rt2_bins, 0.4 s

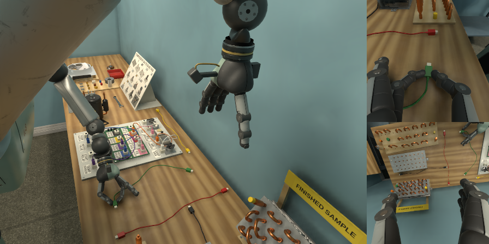R 540 -147 522, 0 0 -100, 0 100 0, 126, tips 0 -75 145, 23 74 147, 0 74 147, -23 74 147. L 293 159 19, 6 -77 -63, -100 -2 -6, 8, tips 0 15 143, 23 -85 142, 0 -11 143, -23 -92 137. Base. Camera 262 -539 807, 34 78 -53, 92 -38 5

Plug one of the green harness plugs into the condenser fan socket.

0 128 128 128 128 128 128 0 128 128 128 128 128 128 128 128 128 128 128 128 139 150 173 157 126 113 255 128 134 136 128 130 129 128 122 140 128 134 131 128 128 128
